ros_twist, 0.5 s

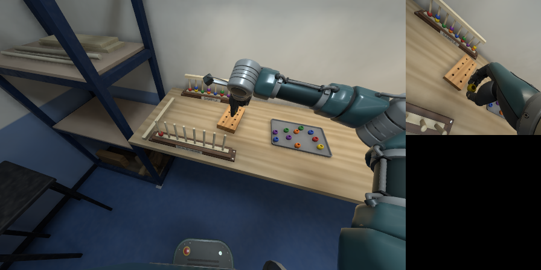R 580 -104 1053, 0 -2 -100, 96 -27 1, 15, tips 16 32 124, 24 61 125, 6 62 125, -10 43 56, -22 42 51. Base. Camera 132 0 1419, 65 4 -76, 5 -100 0

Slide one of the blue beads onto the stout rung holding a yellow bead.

twist: {linear: {x: -0.028, y: 0.244, z: -0.007}, angular: {x: 0.00, y: -0.01, z: 0.04}}
gripper: {position: 0.000}
thumb: {thumb_x: 0.000, thumb_y: 0.000, thumb_z: 0.000}
index: {index_x: 0.000, index_y: 0.000, index_z: 0.000}
middle: {middle_x: 0.000, middle_y: 0.000, middle_z: 0.000}
ring: {ring_x: 0.000, ring_y: 0.000, ring_z: 0.000}
little: {little_x: 0.000, little_y: 0.000, little_z: 0.000}
cmd_vel: {linear: {x: 0.000, y: 0.000}, angular: {z: 0.000}}
